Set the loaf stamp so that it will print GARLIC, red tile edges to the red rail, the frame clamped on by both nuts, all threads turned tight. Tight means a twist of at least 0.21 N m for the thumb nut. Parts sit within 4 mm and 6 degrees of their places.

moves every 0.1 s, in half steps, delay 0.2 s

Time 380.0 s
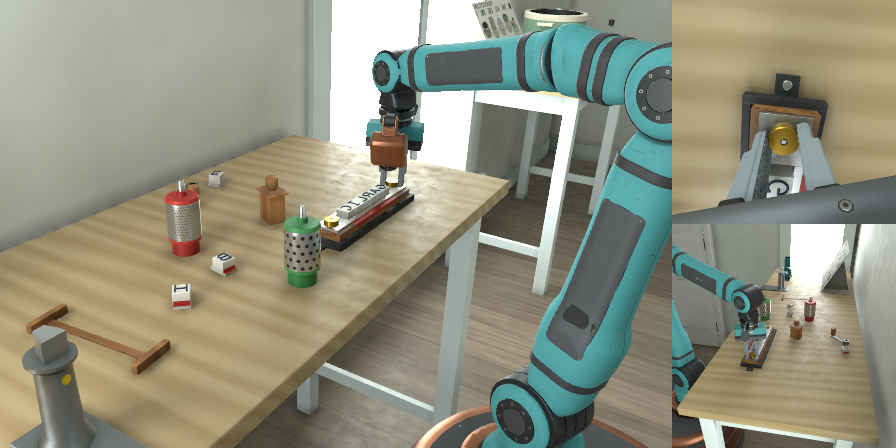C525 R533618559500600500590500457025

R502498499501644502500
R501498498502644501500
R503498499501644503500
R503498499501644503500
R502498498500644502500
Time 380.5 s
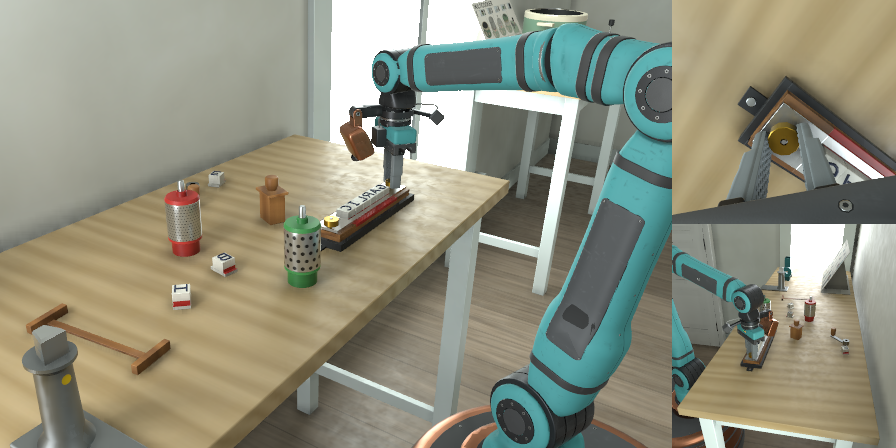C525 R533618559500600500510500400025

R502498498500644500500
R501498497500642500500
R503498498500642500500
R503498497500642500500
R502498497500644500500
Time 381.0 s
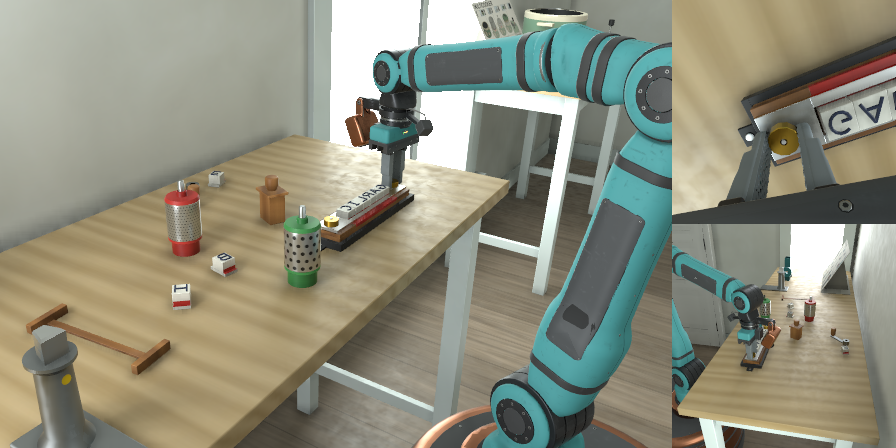C525 R533618559500600500419500441025

R502498496500644500500
R503498497500644500500
R502498498500644500500
R502498498500642500500
R501498497498642501500
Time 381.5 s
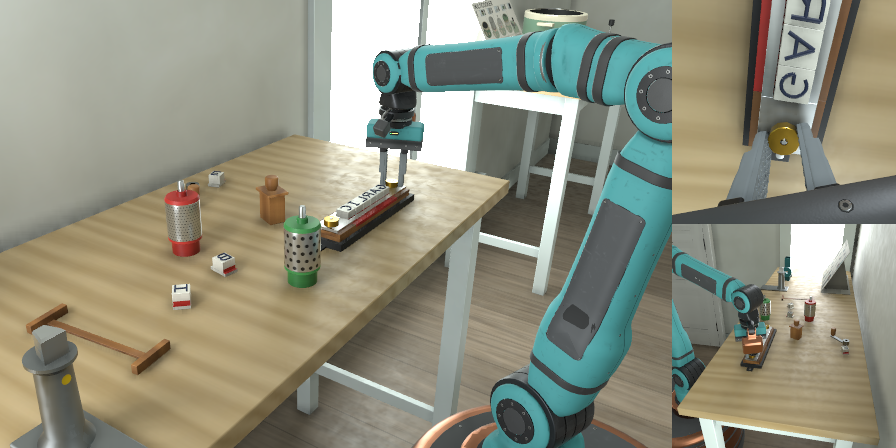C525 R533618559500600500408500540025

R500498497498642501500
R501498499499644501500
R501498498499644502500
R501498498499644502500
R502498498500644500500
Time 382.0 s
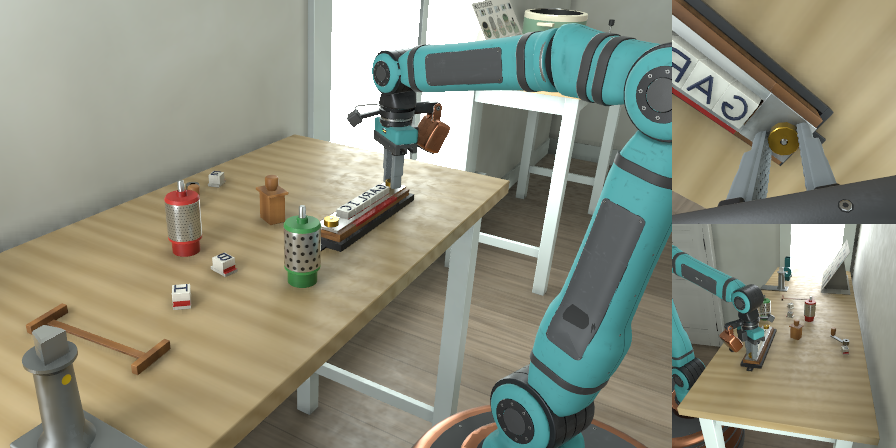C525 R533618559500600500487500599025

R502498498500628500500
R501498498500550500500
R501498497500462500510
R502498499500394500500
R502498499500366500500
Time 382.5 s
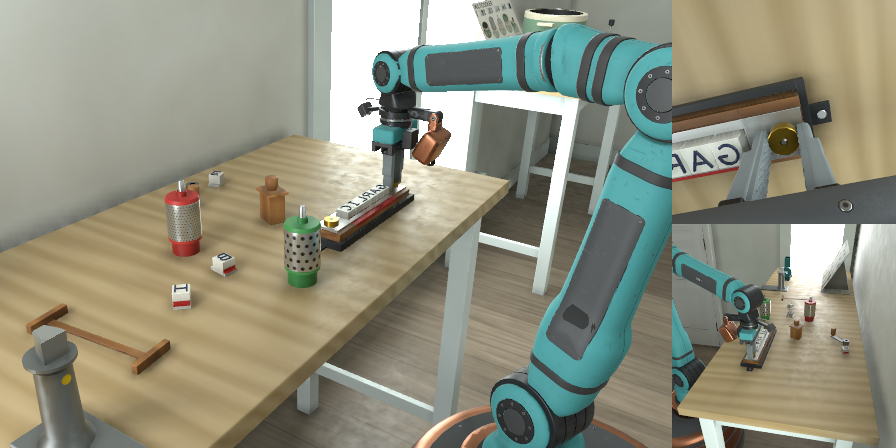C525 R533618559500600500547500588033

R502498499500358500500
R502498498500356500500
R500498498502356500500
R501498498502356501500
R501498498502356501500
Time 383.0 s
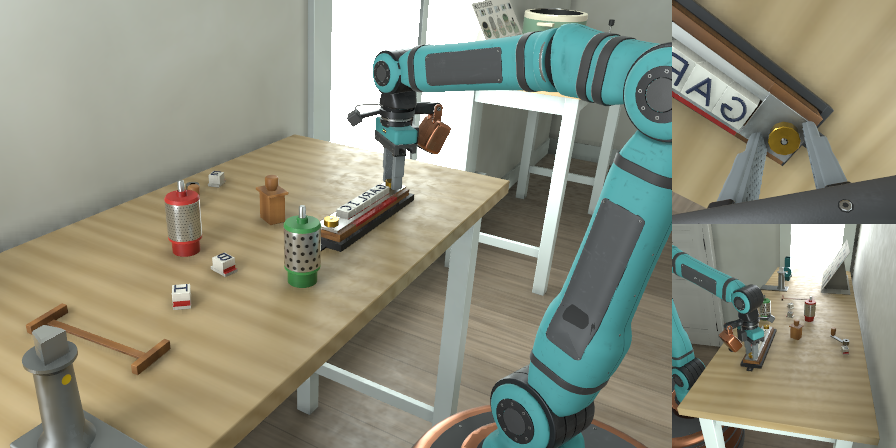C525 R533618559500600500451500587035

R501498498501356498500
R502498499502358499500
R502498499502358499500
R501498498500358500500
R502498498500356500500
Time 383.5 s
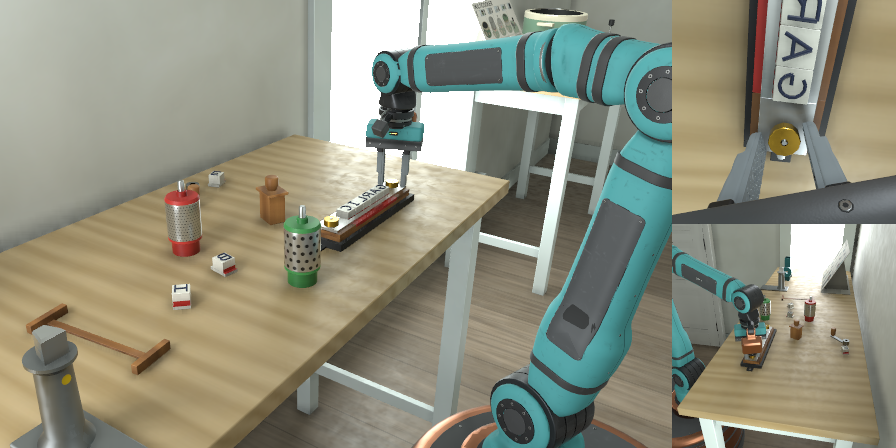C525 R533618559500600500400500502035

R500498498500356500500
R501498498500356500500
R501498498500358500500
R501498499500358500500
R502498499500358500500
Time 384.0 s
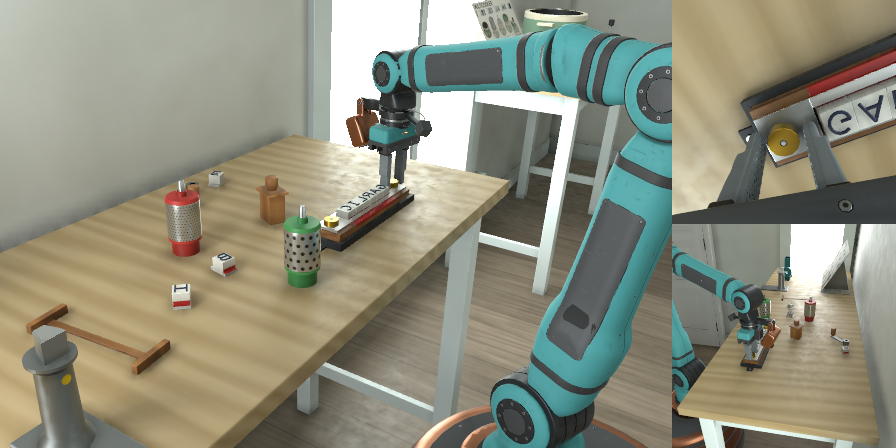C525 R533618559500600500447500415035

R502498499500356500500
R502498500500356500500
R502498500500356500500
R501498498500358500500
R501498498501358498500
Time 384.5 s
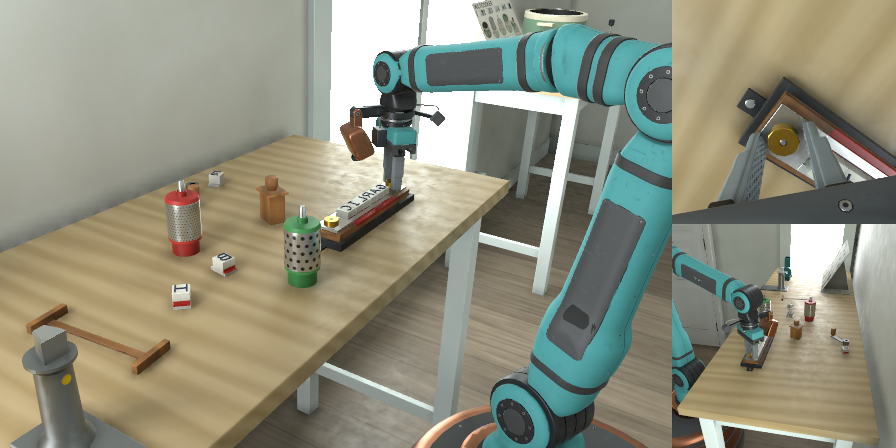C525 R533618559500600500546500411035

R501498498501358498500
R502498499502358499500
R502498499500356500500
R501498498499364498500
R502498498500402498500
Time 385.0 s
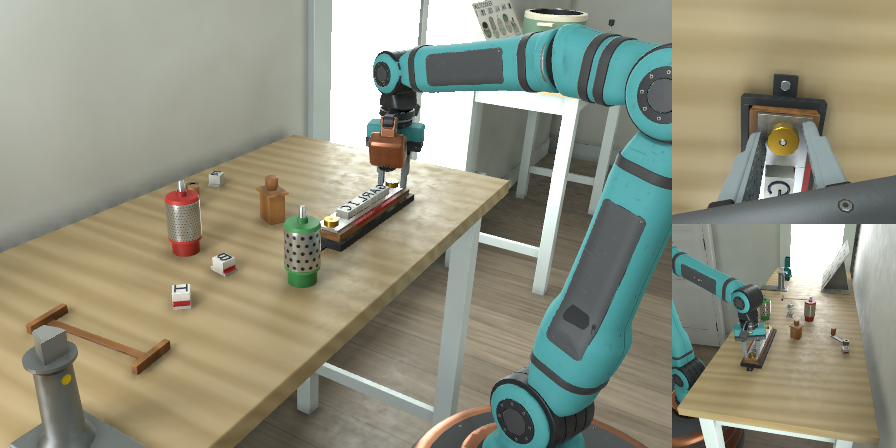C525 R533618559500600501600501494035

hold
R500496500500482500500
hold
hold
hold
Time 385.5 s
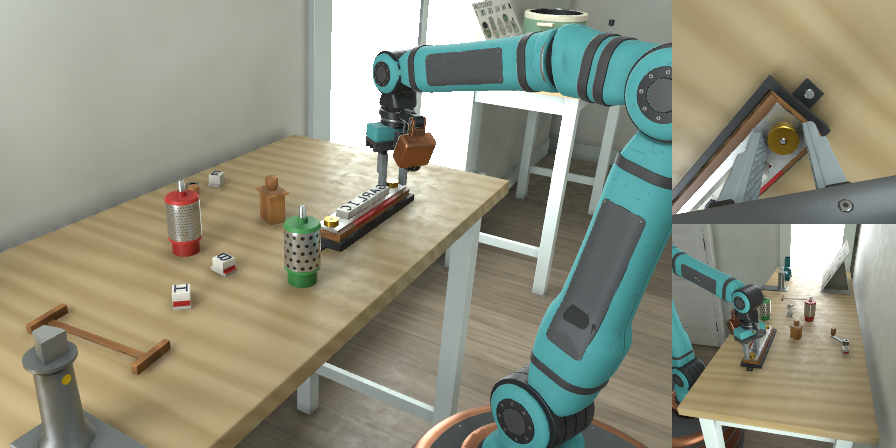C525 R533618559500600500593500537035

R501500498500548500480
R501500498500594500500
R503498499500630500500
R502498498500640502500
R502498498500642502500
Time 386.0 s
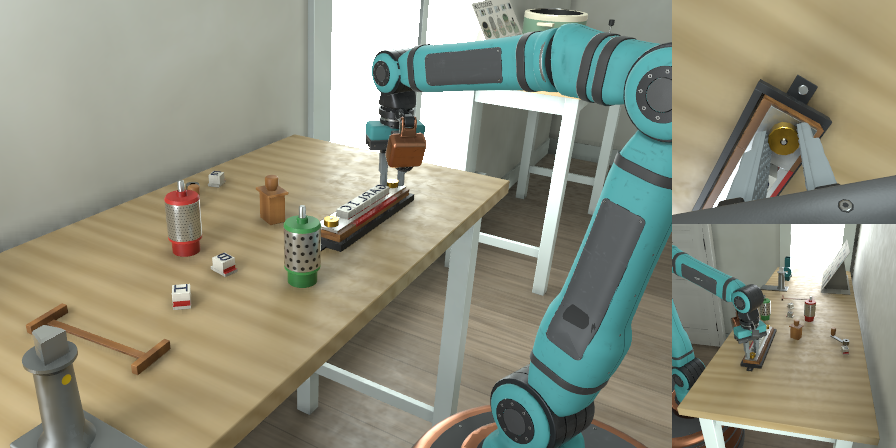C525 R533618559500600500600500497025

R501498498500644502500
R502498499500644500500
R502498499501642502500
R501498498502642501500
R501498498502642501500
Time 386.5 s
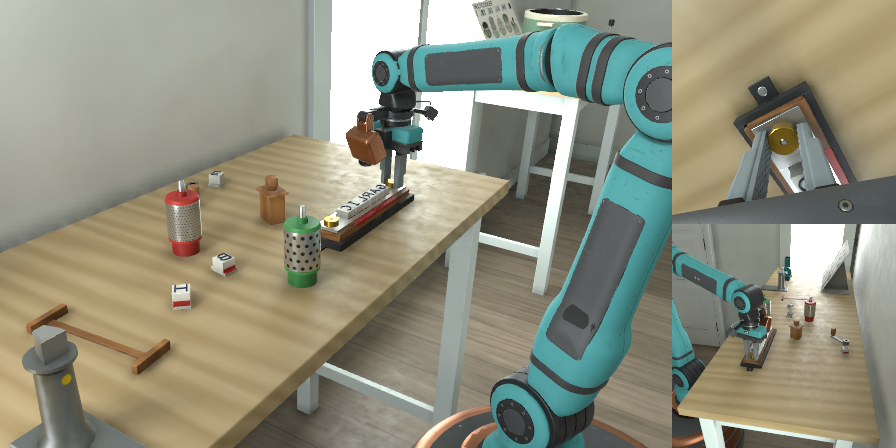C525 R533618559500600500549500413025

R503498499499644502500
R502498498500644502500
R502498498500644502500
R501498497500644500500
R503498498500642500500
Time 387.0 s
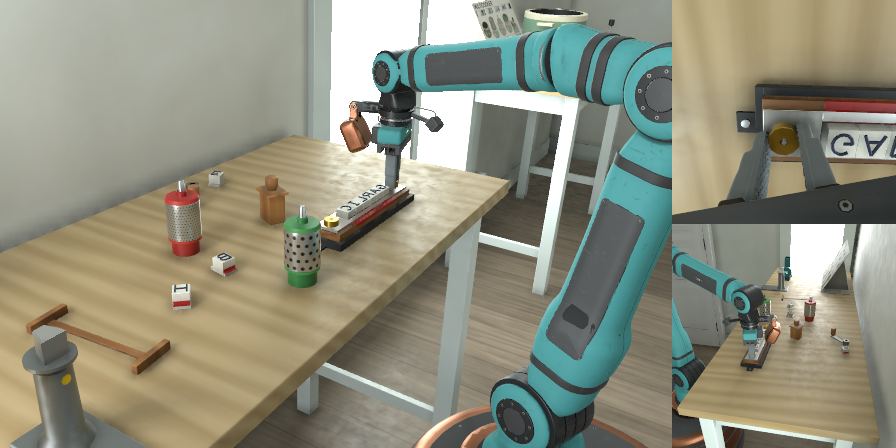C525 R533618559500600500459500409025

R503498497500642500500
R502498497500642500500
R502498496500644500500
R502498498500644500500
R502498498500644500500
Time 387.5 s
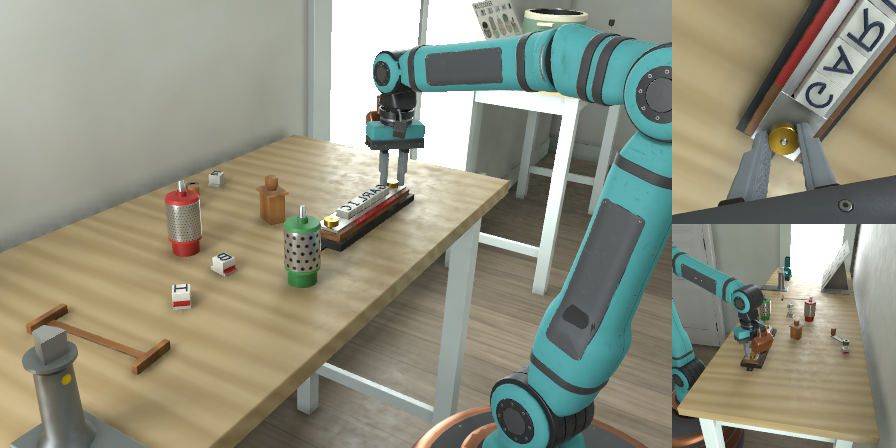C525 R533618559500600500400500499025

R502498498500644500500
R501498497500644500500
R502498499500642500500
R501498499500642500500
R501498498500642500500
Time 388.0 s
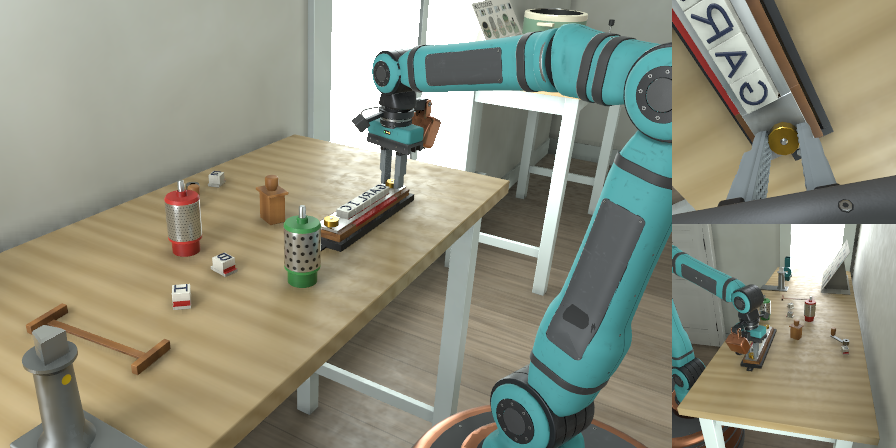C525 R533618559500600500448500586025

R501498498499644502500
R502498498500644502500
R502498498500628502500
R501498498500552500500
R501498497500464500510
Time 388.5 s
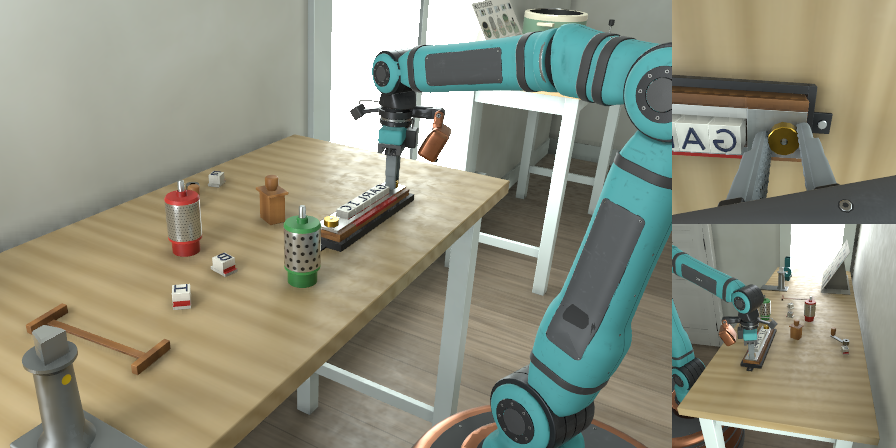C525 R533618559500600500546500589025

R502498499500396500500
R502498499500366500500
R502498499500360500500
R502498498500358500500
R500498498502358500500
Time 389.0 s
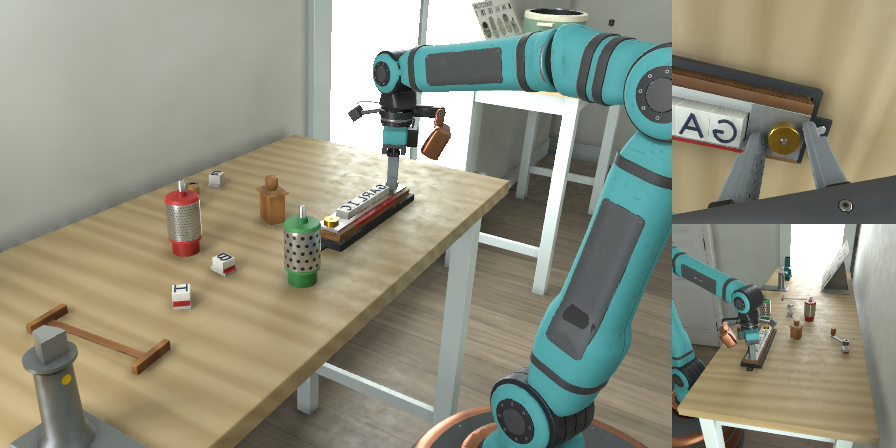C525 R533618559500600500492500600035

R501498498502358501500
R501498498502360501500
R501498498500360500500
R502498499502360499500
R502498499502358499500
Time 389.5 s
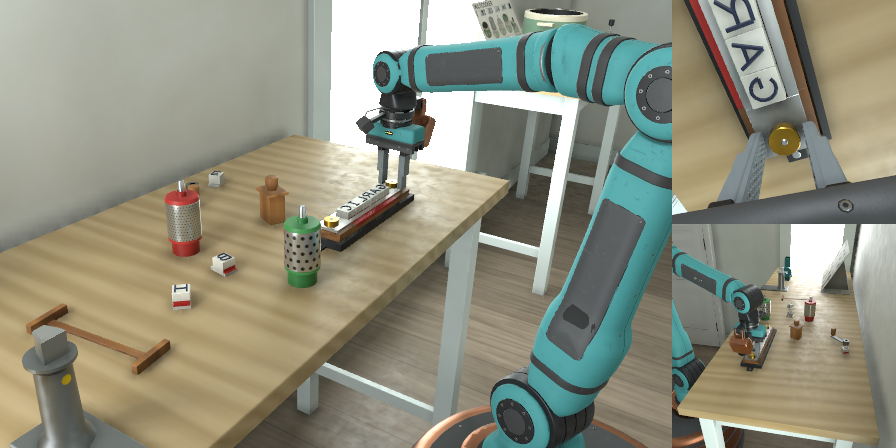C525 R533618559500600500411500545035

R501498498502358499500
R502498498500360500500
R502498498500360500500
R503498499500360500500
R501498498500358500500
